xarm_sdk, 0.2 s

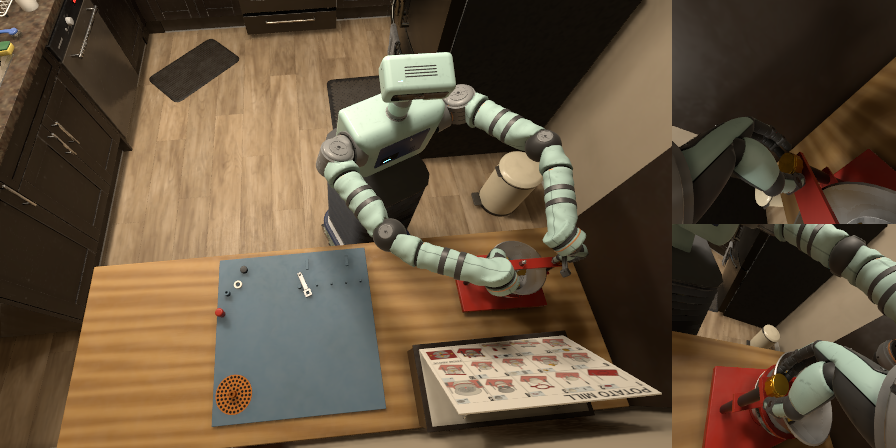R 564 17 210, -1 1 -100, -42 91 1, 33, tips 12 17 104, 18 62 105, 3 62 105. L 653 225 210, 0 0 -100, -30 -95 0, 34, tips 12 -16 104, 18 -62 105, 4 -63 105. Base. Camera 665 -517 1207, -38 19 -90, 46 89 -1
right.set_servo_cartesian([563.6, 17.0, 210.0, 179.2, -0.1, -155.1])
right.set_gripper_position(346)
right.move_thumb(12.1, 16.7, 104.0)
right.move_index(18.1, 61.9, 105.3)
right.move_middle(3.2, 62.2, 105.3)
left.set_servo_cartesian([653.4, 225.4, 209.8, 179.8, 0.0, -17.6])
left.set_gripper_position(353)
left.move_thumb(12.1, -16.4, 104.2)
left.move_index(18.1, -62.4, 105.5)
left.move_middle(3.7, -62.6, 105.5)
base.move(0.0, 0.0, 0.0)

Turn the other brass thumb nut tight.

right.set_servo_cartesian([563.7, 15.3, 210.2, 179.8, 0.0, -155.3])
right.set_gripper_position(349)
right.move_thumb(12.2, 16.4, 104.0)
right.move_index(18.1, 61.4, 105.3)
right.move_middle(3.2, 62.0, 104.8)
left.set_servo_cartesian([652.3, 222.3, 211.8, 179.9, 0.1, -7.2])
left.set_gripper_position(351)
left.move_thumb(11.5, -16.3, 104.3)
left.move_index(18.1, -61.8, 105.4)
left.move_middle(3.7, -62.2, 105.0)
